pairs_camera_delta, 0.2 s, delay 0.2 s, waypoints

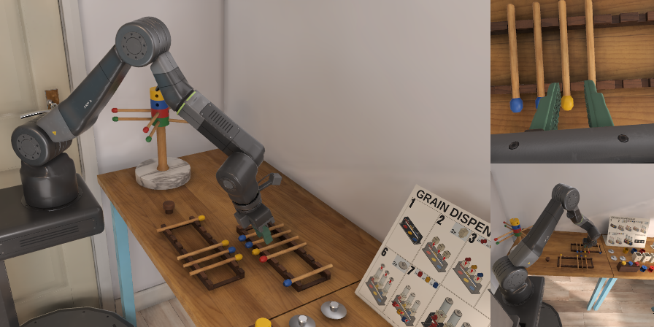R 49 188 1275, 32 73 61, 54 39 -75, 26. Camera 800, 2 -90 -44

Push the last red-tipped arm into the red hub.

position x=+20 y=+22 z=-12 rotation rx=-0.4 ry=+1.3 rz=+0.5
